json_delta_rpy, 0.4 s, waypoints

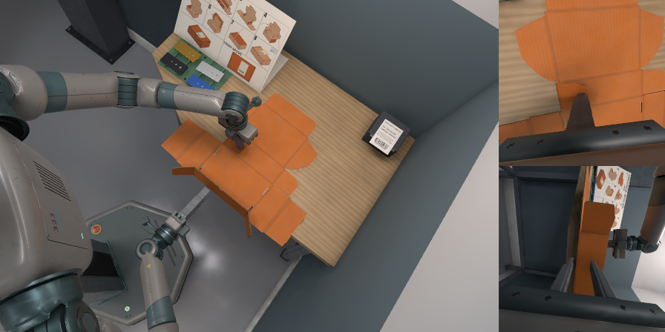R 422 0 879, 91 40 -11, 12 1 99, 40. L 606 104 883, 6 -13 -99, 41 -90 14, 0. Base. Camera 344 -270 2099, 20 23 -95, 89 -45 8

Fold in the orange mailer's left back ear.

{"right": {"position": {"x": -4.1, "y": -28.3, "z": 45.9}, "rotation": {"roll": 7.2, "pitch": 28.4, "yaw": -1.5}}, "left": {"position": {"x": -0.6, "y": -0.2, "z": -5.8}, "rotation": {"roll": 0.0, "pitch": 0.1, "yaw": 0.0}}, "base": {"forward": -0.1, "left": 0.0, "turn_left": 0.0}}
